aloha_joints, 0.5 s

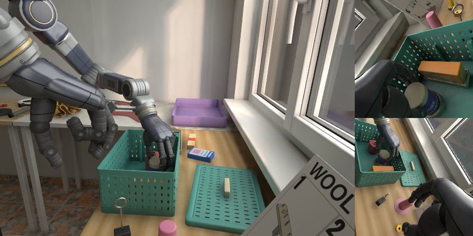R joints 78 55 -74 119 73 -82 -14, 402 -220 253, 0 0 -100, 71 71 0, 38, tips 15 20 124, 24 73 126, 7 73 125, -10 40 66, -22 39 60. L joints 57 44 -99 94 46 -44 -4, 477 77 77, 7 -8 -99, -70 70 -10, 44, tips 15 -15 125, 23 -74 126, 7 -74 126, -10 -43 56, -22 -42 50. Torso joints 648. Base. Camera 560 -504 403, -5 95 -30, 100 6 2
[0.991, 0.760, -1.722, 1.644, 0.796, -0.769, -0.064, 0.46, 0.015, -0.015, 0.125, 0.023, -0.074, 0.126, 0.007, -0.074, 0.126, -0.010, -0.043, 0.056, -0.022, -0.042, 0.050, 1.364, 0.962, -1.297, 2.074, 1.275, -1.437, -0.245, 0.39, 0.015, 0.020, 0.124, 0.024, 0.073, 0.126, 0.007, 0.073, 0.125, -0.010, 0.040, 0.066, -0.022, 0.039, 0.060, 0.648, 0.000, 0.000, 0.000]

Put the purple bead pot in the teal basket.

[1.000, 0.742, -1.741, 1.618, 0.791, -0.740, -0.083, 0.30, 0.016, -0.031, 0.122, 0.022, -0.065, 0.124, 0.007, -0.067, 0.124, -0.011, -0.044, 0.056, -0.022, -0.041, 0.051, 1.364, 0.962, -1.297, 2.074, 1.275, -1.437, -0.246, 0.39, 0.015, 0.020, 0.124, 0.024, 0.073, 0.126, 0.007, 0.073, 0.125, -0.010, 0.040, 0.066, -0.021, 0.039, 0.060, 0.648, 0.000, 0.000, 0.000]
